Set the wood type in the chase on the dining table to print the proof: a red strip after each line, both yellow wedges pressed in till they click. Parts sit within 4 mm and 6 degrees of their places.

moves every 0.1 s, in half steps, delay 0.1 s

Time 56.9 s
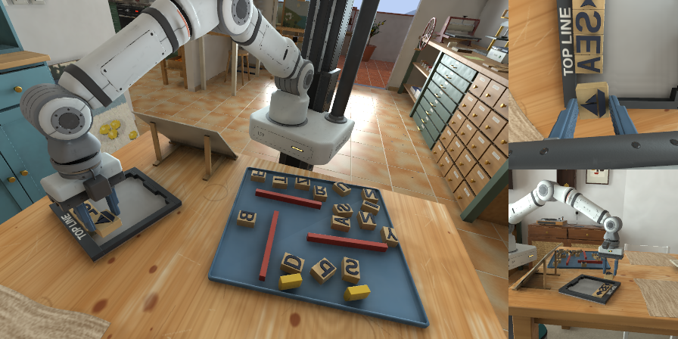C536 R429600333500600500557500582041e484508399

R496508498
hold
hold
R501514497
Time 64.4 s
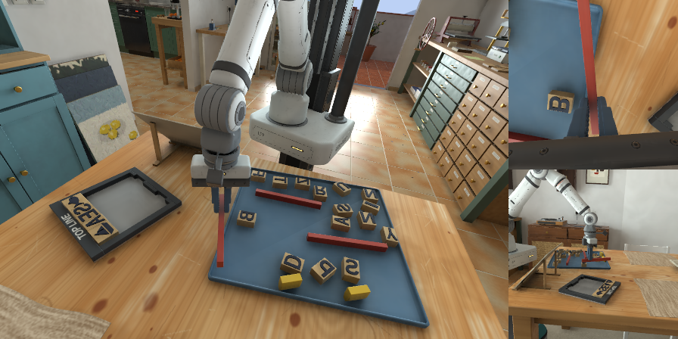C536 R485598344501600499401501489011e513480408

R384504509498464501500
R385504510498466501500
R387504514498466501500
R387504516500464500500
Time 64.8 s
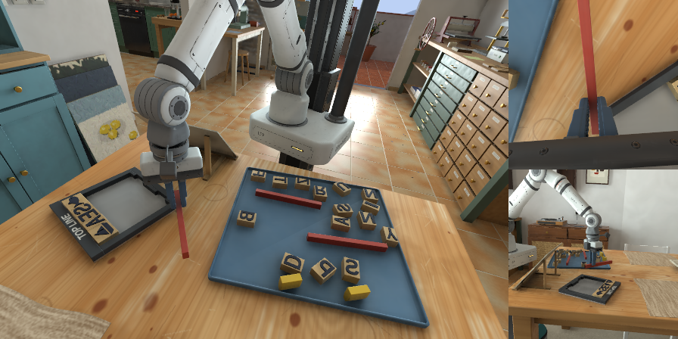C536 R461598346501600498407500464011e501484409

R386502519500464500500
R387504521500466500500
R388506525498466501500
R389510527498466501500
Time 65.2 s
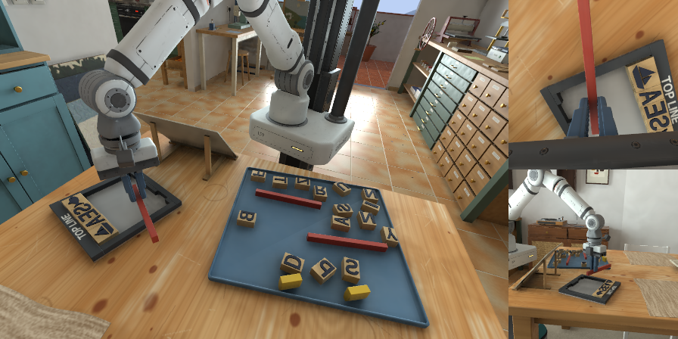C536 R438598350503600498419501442011e489491410

R398516526498468501500
R413522523500472500500
R439524516500480500500
R463522510500488500500
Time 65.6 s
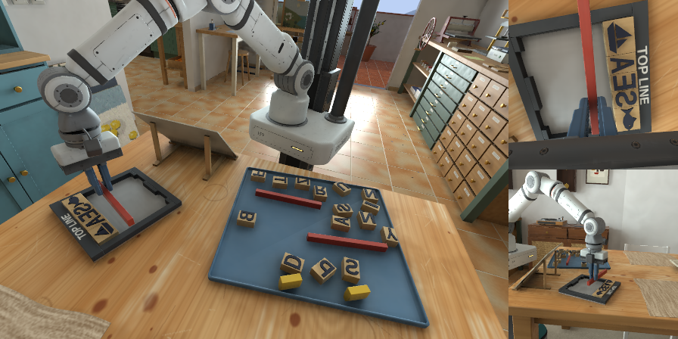C536 R417600356504600497434500425011e477500412

R483514504
hold
hold
hold
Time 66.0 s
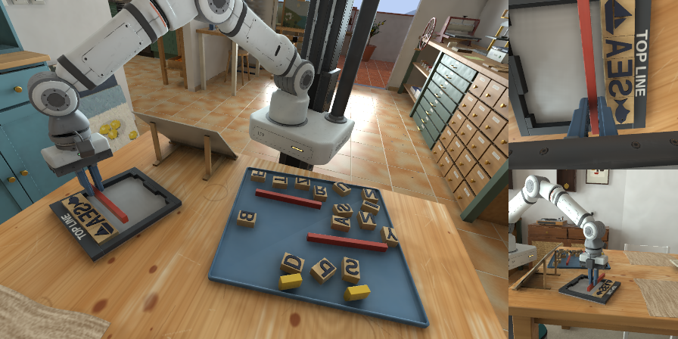C536 R412603358504600497438500421011e474504412

R501514497
R502524499
R502526499
R502518499
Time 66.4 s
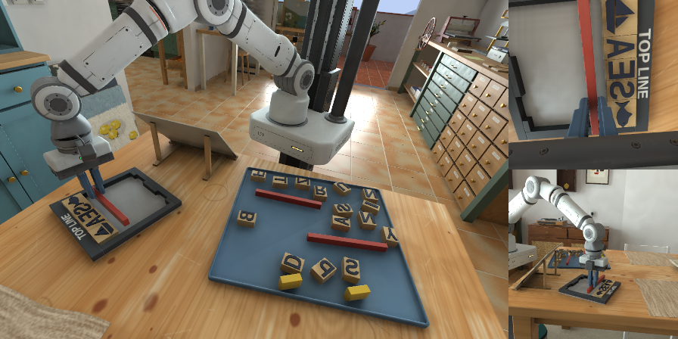C536 R412606358504600497438500421011e473505412

R497510499
R494508502501500502500
R494512502502500503500
R500518500503500505500
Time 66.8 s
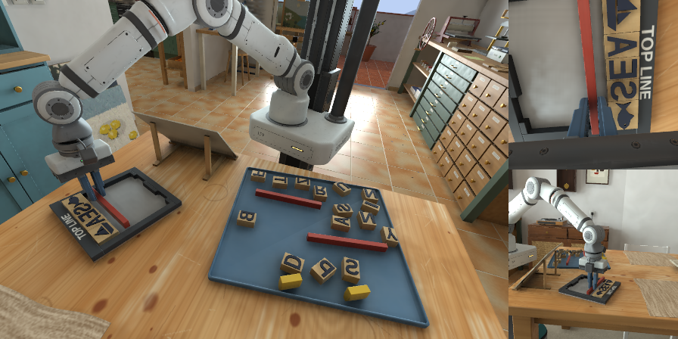C536 R411608358503600498438500421011e473506411

R502518499503500505500
R501514497
R501508497501500502500
R501504497
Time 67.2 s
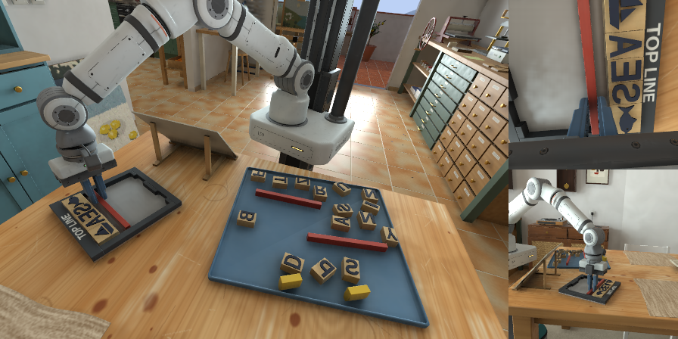C536 R412610358500600499438500421011e473507411

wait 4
R501506497
hold
hold
R501506497502500499510
R501506497502500499504
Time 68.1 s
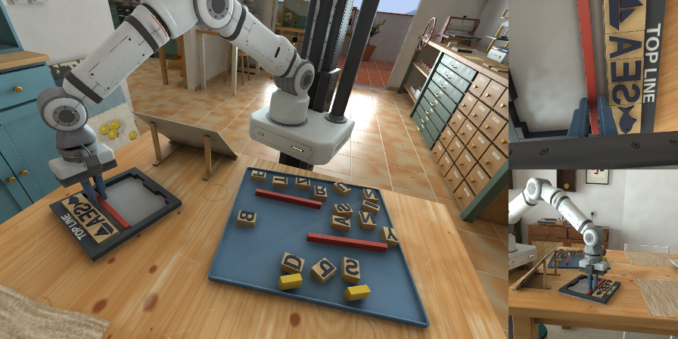C536 R412610358500600499438500421011e473507411

hold
hold
hold
R499502498
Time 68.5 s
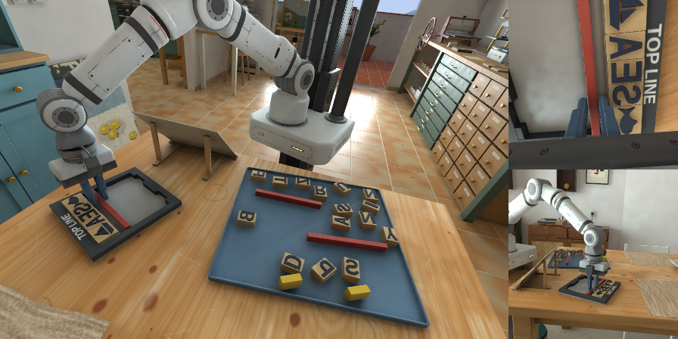C536 R412610358501600500438500421015e473507410

R499500498
R499492498501500502500
R503482498
R517482496
R530490495
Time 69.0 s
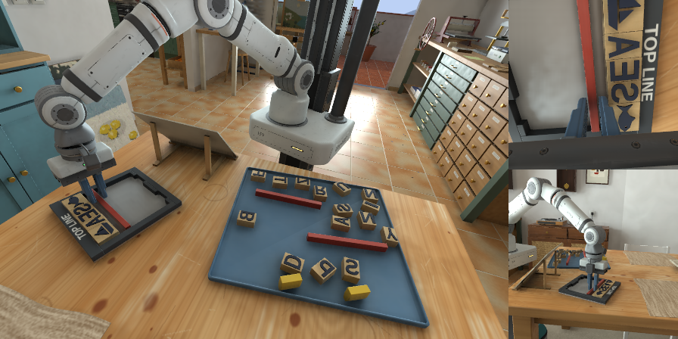C536 R412607358500600500438500422015e474505411

R548500497
R559508500
R547516496
R528526489
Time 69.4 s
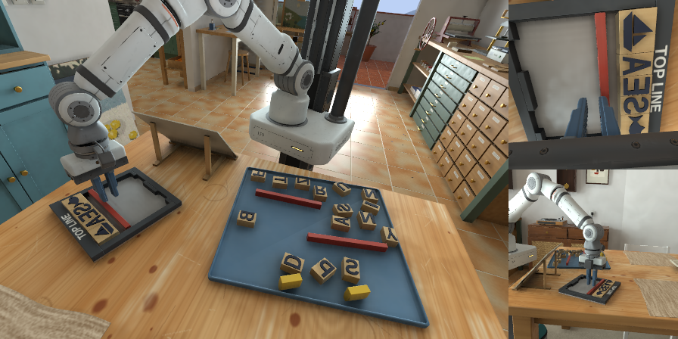C536 R421607358500600500438500422015e479500411

R507526486
R496520486
R489510483
R486506483
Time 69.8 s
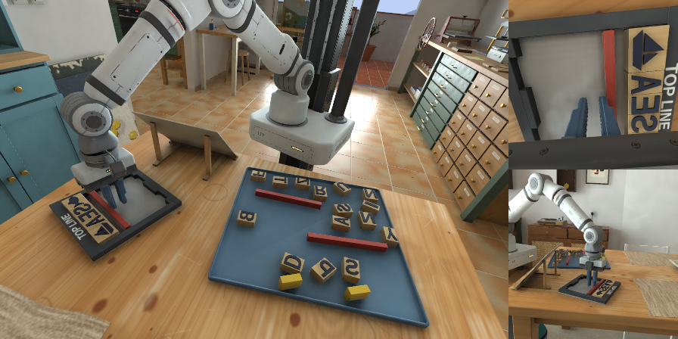C536 R424611356500600500438500422015e479501409

R490504485
R493504490
hold
hold
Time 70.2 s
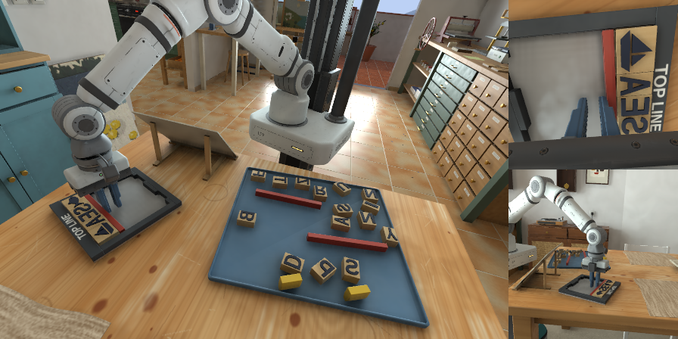C536 R422611353500600500438500421015e478504407

hold
R502498499
R503492501
R503476501
R503462498500500500535
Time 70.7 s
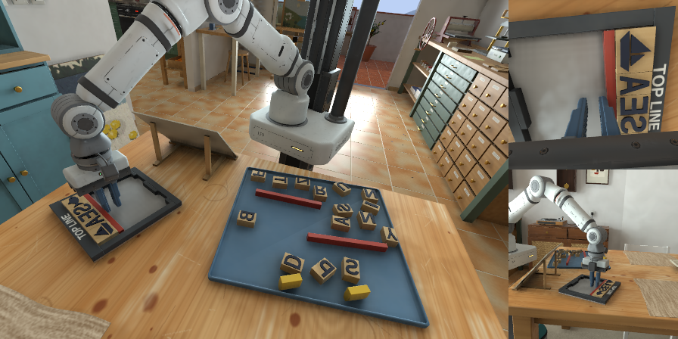C536 R422610353500600500438500421015e478503408

R511462495
R525472491
R547484484500502500500
R569490477500506500500
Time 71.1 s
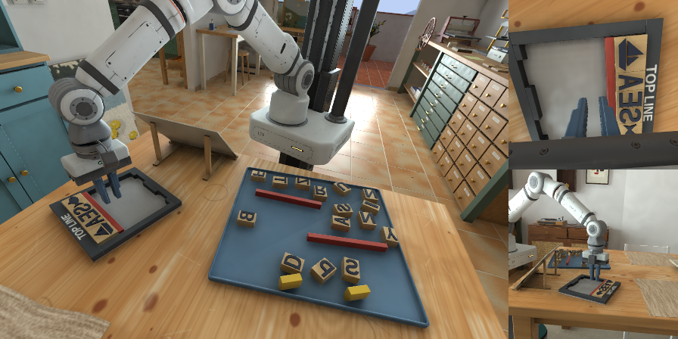C536 R424603353500600500438500421015e481499409

R589496471500506500500
R601498468500506500500
R605500467500506500500
R605502467502508499500
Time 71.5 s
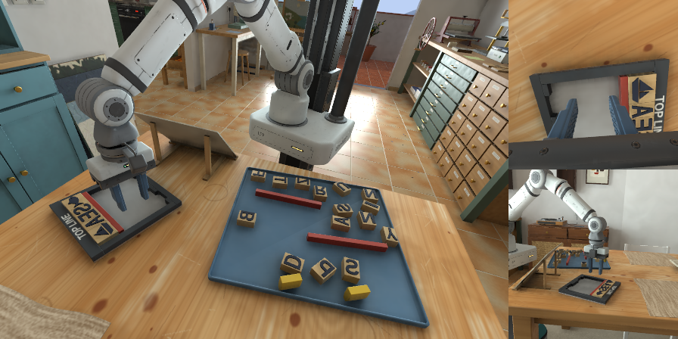C536 R441601347500600500435500424046e491492407

R605504467501508497500
R607504466499506498500
R607504466500506500500
R607504466500506500500
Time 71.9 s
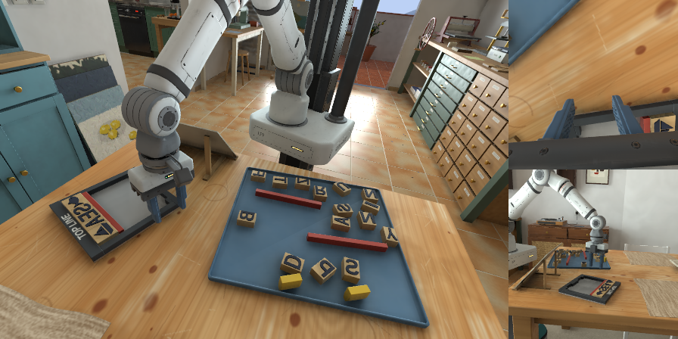C536 R463600341500600500431500427050e502488405

R605504467502508499500
R605504467501508497500
R605504467499506498500
R605504467499506498500
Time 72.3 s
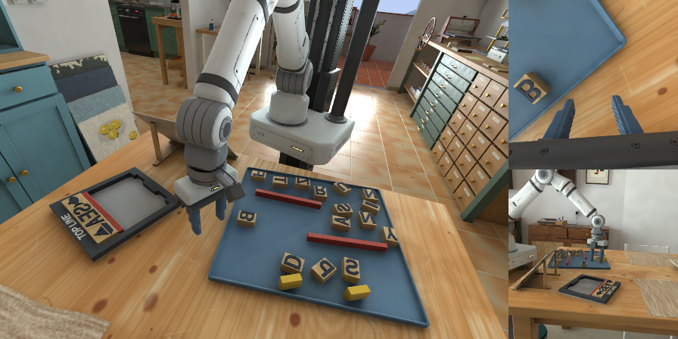C536 R485601334500600500427500431050e513486401

R605502467500506500500
R606502465500508500500
R607504466500508500500
R605504467501506497500
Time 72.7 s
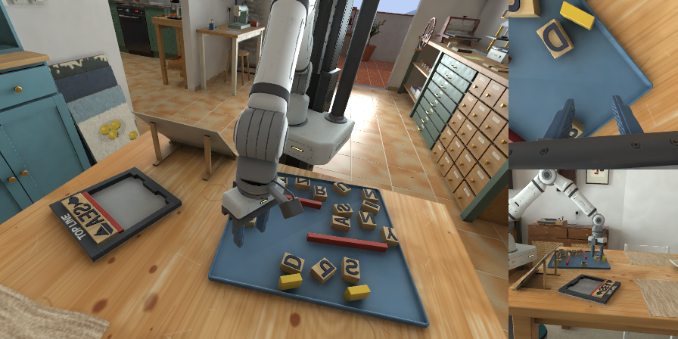C536 R507600328499600500424499435050e524485398

R605506467501506497500
R602508467500506500500
R596512471500506500500
R582512475499506498500
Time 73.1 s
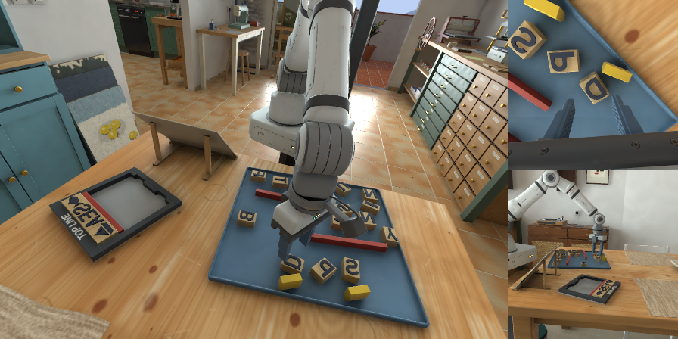C536 R529601321500600500421500438050e535488395

R557514482
R536514486
R516510492
R505506497
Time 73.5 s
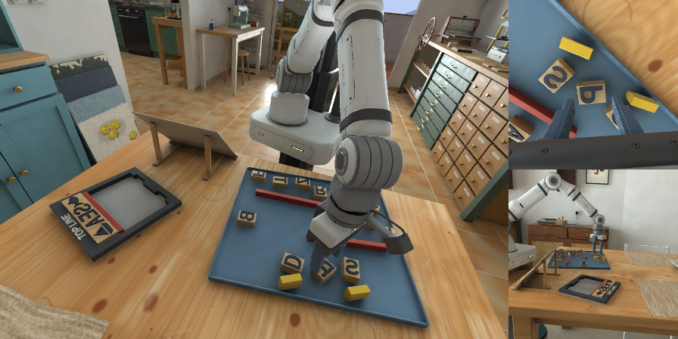C536 R542603317500600500420500441050e541491392

hold
hold
R499516498
R498526497
R499530498
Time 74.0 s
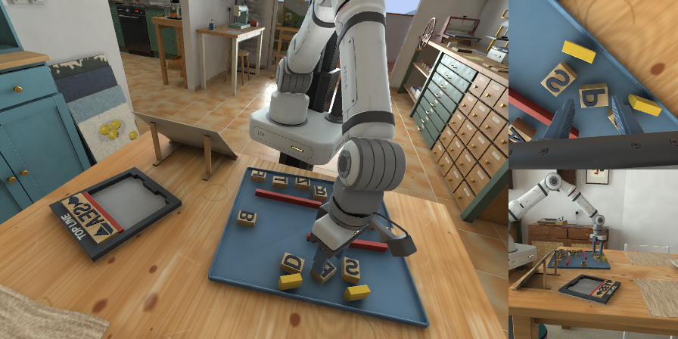C536 R543604317500600500420500441050e541491392

R499522498
R499514498
R501510497
hold
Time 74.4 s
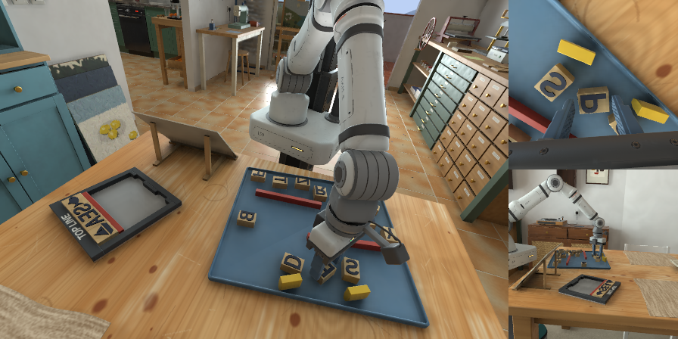C536 R542608317500600500420500441050e541493390

hold
R499504498500500500483
hold
hold
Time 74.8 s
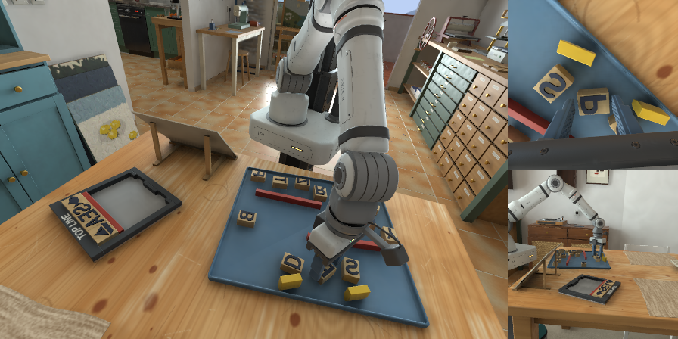C536 R542609317500600500420500441042e541493390

hold
hold
hold
R500484500500500500490
R497464499
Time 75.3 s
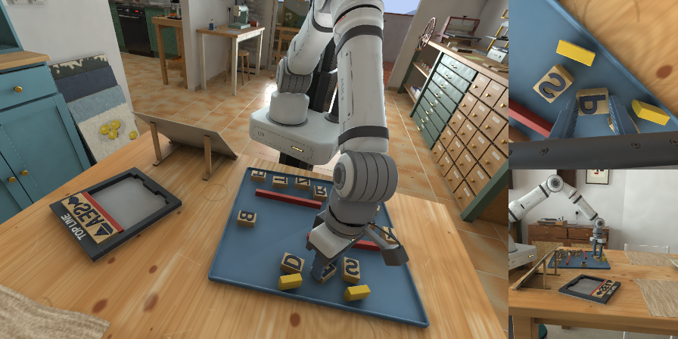C536 R542608317500600500420500441041e541493390

R488456503500506500500
R474462507503516501500
R446472516502532499500
R421480525500548500500
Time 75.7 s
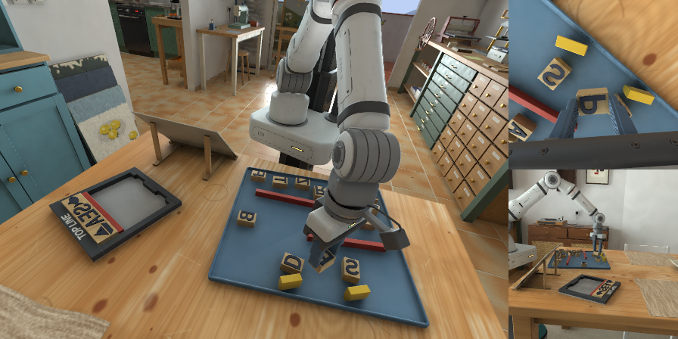C536 R539599318500600500415500447041e540489393

R400490534500560500500
R389496539502568499500
R383500540500572500500
R380502540500572500500
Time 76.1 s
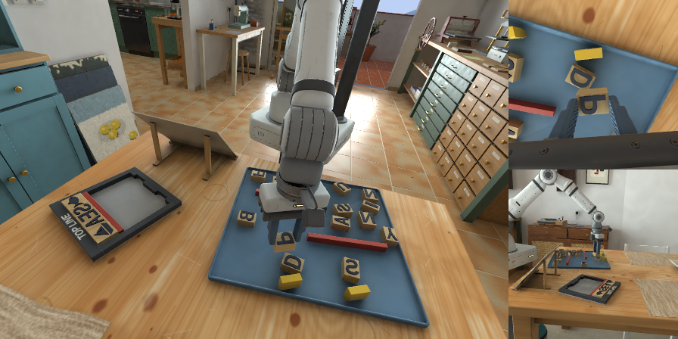C536 R518597326501600500401501489041e531484399

R383502540501572502500
R380504540501572502500
R380504540501572502500
R382504539500572500500
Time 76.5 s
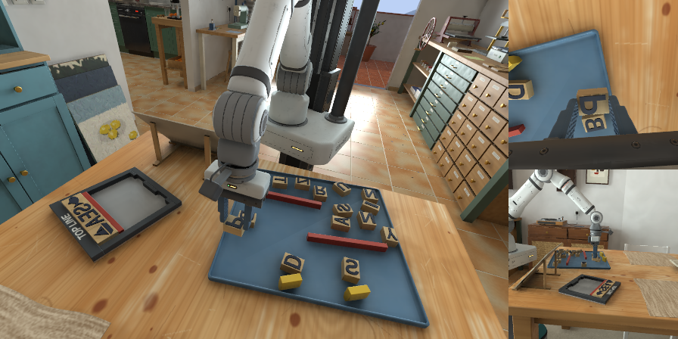C536 R490597336500600500411500546041e516482404

R383504540500572500500
R383504540500572500500
R381502541500572500500
R381502541500572500500
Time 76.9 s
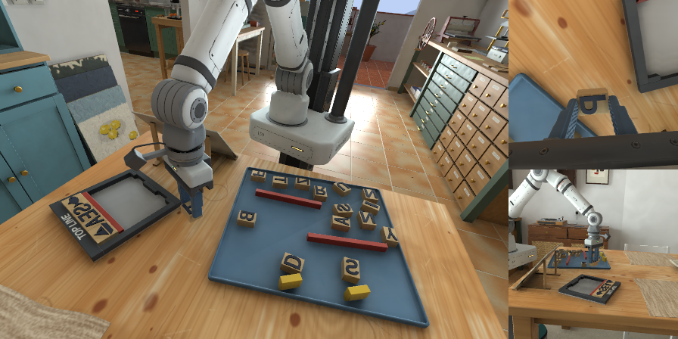C536 R469597344500600499440501580041e507483407

R380504540501572502500
R382504539501572502500
R383504540501572502500
R383504540500572500500
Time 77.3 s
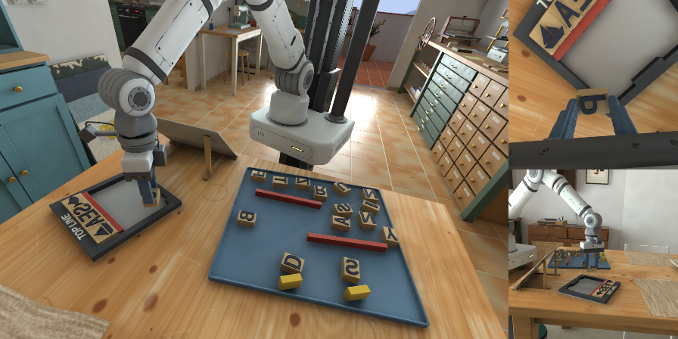C536 R445597352500600500488500599041e495486411

R383506540500572500500
R385510539500572500500
R394514535501566502500
R408520531501556502500
